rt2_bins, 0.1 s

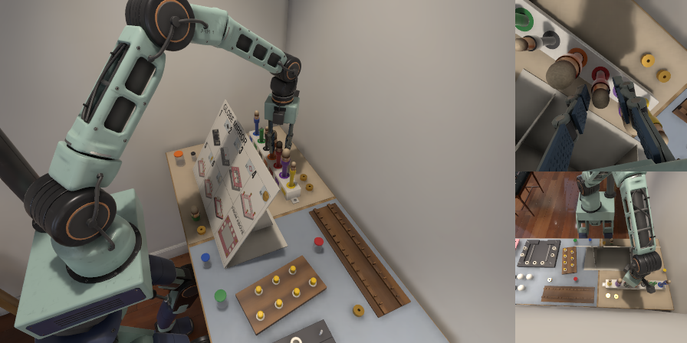R 556 239 124, 0 0 -100, 79 -62 0, 37. Base. Camera 226 -401 714, 26 67 -70, 93 -37 0

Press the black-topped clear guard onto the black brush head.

0 128 128 140 128 128 128 186 128 128 128
